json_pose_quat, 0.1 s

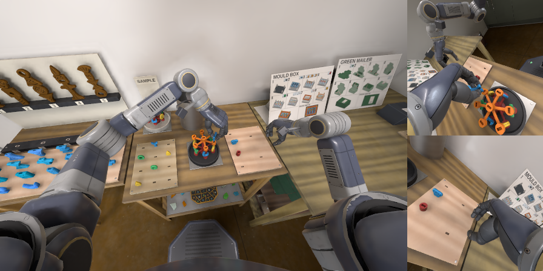R 454 -329 112, 0 0 -100, 99 13 0, 33, tips 15 23 124, 24 71 125, 7 71 125, -10 40 66, -21 39 60. L 447 -69 161, -1 0 -100, 39 92 0, 4, tips 15 -38 124, 23 -56 126, 6 -57 125, -10 -43 55, -22 -41 51. Base. Head -3 52. Camera 109 -6 594, 62 -3 -79, -5 -100 0
{"right": {"position": [0.454, -0.329, 0.112], "rotation": [0.001, -0.661, -0.750, 0.001], "gripper": 0.033, "thumb": [0.015, 0.023, 0.124], "index": [0.024, 0.071, 0.125], "middle": [0.007, 0.071, 0.125], "ring": [-0.010, 0.040, 0.066], "little": [-0.021, 0.039, 0.060]}, "left": {"position": [0.447, -0.069, 0.161], "rotation": [0.005, -0.197, -0.980, 0.000], "gripper": 0.004, "thumb": [0.015, -0.038, 0.124], "index": [0.023, -0.056, 0.126], "middle": [0.006, -0.057, 0.125], "ring": [-0.010, -0.043, 0.055], "little": [-0.022, -0.041, 0.051]}, "base": [0.000, 0.000, 0.000], "head": [-0.052, 0.901]}

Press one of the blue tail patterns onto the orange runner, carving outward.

{"left": {"position": [0.448, -0.067, 0.161], "gripper": 0.000, "thumb": [0.016, -0.050, 0.119], "index": [0.022, -0.049, 0.122], "middle": [0.005, -0.052, 0.122], "ring": [-0.010, -0.044, 0.055], "little": [-0.021, -0.041, 0.051]}}
